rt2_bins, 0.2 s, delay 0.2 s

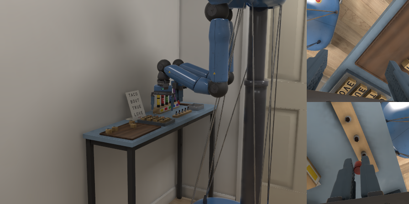R 344 -290 104, -4 0 -100, -87 50 4, 14. L 364 118 131, 5 -1 -100, 98 17 4, 94. Base. Camera -67 2035 531, 24 -95 -18, -97 -24 0

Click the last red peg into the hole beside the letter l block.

0 133 173 122 127 125 142 255 128 128 128 128 128 128 0 128 128 128
